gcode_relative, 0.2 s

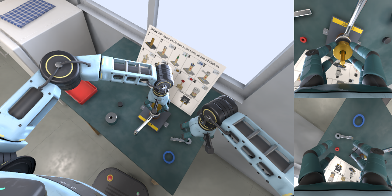R 438 -212 171, 0 0 -100, -46 89 0, 46, tips 19 -32 131, 19 31 131, -19 31 131, -19 -31 131. L 512 -27 115, 0 0 -100, -15 99 0, 29, tips 19 22 130, 19 -23 131, -19 -21 131, -19 20 130. Base. Camera 193 -96 757, 46 17 -87, 43 -90 5

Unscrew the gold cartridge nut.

T1 G91 G1 X0.0 Y0.0 Z0.0 A0.0 B0.0 C0.0 S46.6
T2 G91 G1 X0.0 Y0.0 Z0.0 A0.0 B0.0 C0.0 S13.9
T2 M100 (thumb) -0.4 1.3 0.6
T2 M100 (index) 0.5 -1.0 0.5
T2 M100 (ring) 0.5 1.6 0.4
